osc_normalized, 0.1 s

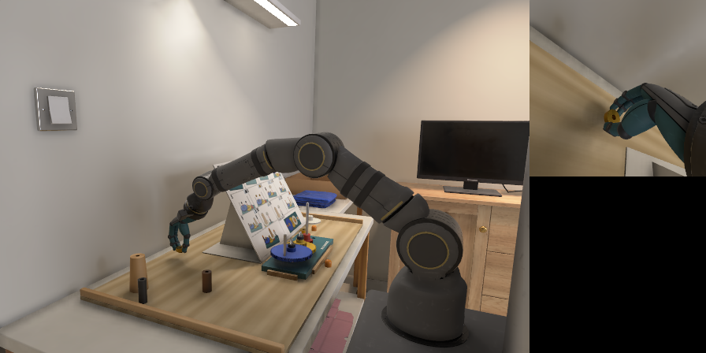R 680 -65 46, 1 0 -100, 96 -26 1, 21, tips 13 22 104, 20 56 105, 5 55 106. Base. Camera 79 676 391, 42 -90 -15, -91 -42 1

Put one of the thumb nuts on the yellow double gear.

[-0.073, 0.124, 0.045, 0.003, 0.003, 0.125, 0.86, 0.000, 0.010, -0.003, -0.002, -0.010, 0.001, 0.000, 0.000, 0.000, 0.000, 0.000, 0.000]
